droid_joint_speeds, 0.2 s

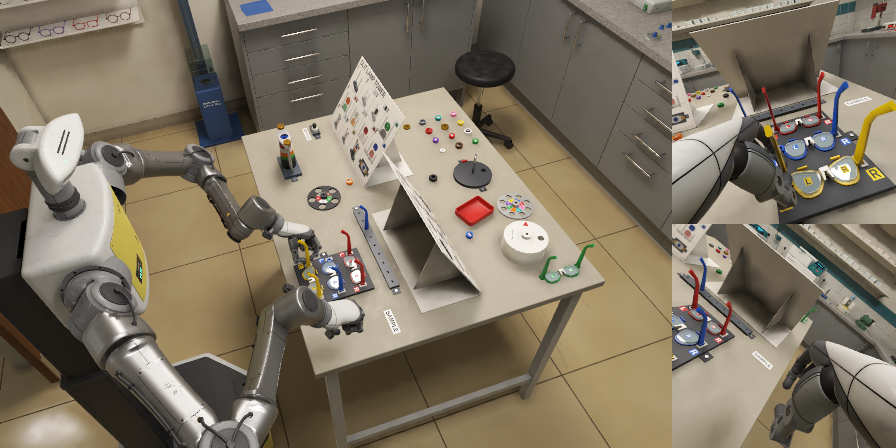R joints 45 74 -63 132 35 -65 73, 571 -270 151, 0 0 -100, 99 12 0, 12, tips 16 31 122, 18 71 123, 7 46 80, -11 43 71. L joints 35 42 -67 121 11 -69 97, 556 62 44, 3 -37 -93, -100 -8 1, 0, tips 18 -40 122, 19 -63 123, 7 -48 68, -12 -46 60. Torso joints 811. Base. Camera 411 -930 1298, 16 65 -74, 95 -31 -7

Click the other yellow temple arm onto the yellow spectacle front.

[0.00, 0.00, 0.00, 0.00, 0.00, 0.00, 0.00, 0.88, 0.000, 0.000, 0.000, 0.000, 0.000, 0.000, 0.000, 0.000, 0.000, 0.000, 0.000, 0.000, -0.07, -0.03, 0.01, -0.05, -0.10, 0.05, 0.04, 1.00, 0.000, 0.000, 0.000, 0.000, 0.000, 0.000, 0.000, 0.000, 0.000, 0.000, 0.000, 0.000, 0.000, 0.000, 0.000, 0.00]
